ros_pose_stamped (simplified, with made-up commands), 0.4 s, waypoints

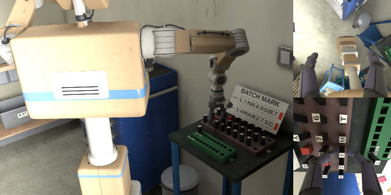R 290 -497 52, 0 0 -100, -64 77 0, 20, tips 0 -18 146, 0 19 147. L 398 98 388, 0 0 -100, 0 -100 0, 126, tips 0 75 146, 0 -74 147. Base. Camera -1059 -343 859, 89 11 -44, 9 -99 -8
right_pose: {position: {x: 0.2895, y: -0.4971, z: 0.0517}, orientation: {x: 0.340, y: -0.940, z: 0.000, w: 0.001}}
right_gripper: {position: 0.0204}
right_thumb: {thumb_x: 0.0000, thumb_y: -0.0185, thumb_z: 0.1463}
right_index: {index_x: 0.0000, index_y: 0.0186, index_z: 0.1468}
left_pose: {position: {x: 0.3976, y: 0.0984, z: 0.3882}, orientation: {x: -1.000, y: 0.000, z: 0.001, w: 0.001}}
left_gripper: {position: 0.1261}
left_thumb: {thumb_x: 0.0000, thumb_y: 0.0746, thumb_z: 0.1460}
left_index: {index_x: 0.0000, index_y: -0.0741, index_z: 0.1465}
base: {forward: 0.0000, left: 0.0000, turn_left: 0.000}

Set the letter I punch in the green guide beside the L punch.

right_pose: {position: {x: 0.2898, y: -0.4970, z: 0.0518}, orientation: {x: 0.340, y: -0.940, z: 0.000, w: 0.001}}
right_gripper: {position: 0.0000}
right_thumb: {thumb_x: 0.0000, thumb_y: -0.0114, thumb_z: 0.1463}
right_index: {index_x: 0.0000, index_y: 0.0119, index_z: 0.1469}
left_pose: {position: {x: 0.3975, y: 0.0985, z: 0.3881}, orientation: {x: -1.000, y: 0.000, z: 0.001, w: 0.000}}
base: {forward: -0.0001, left: 0.0002, turn_left: 0.001}
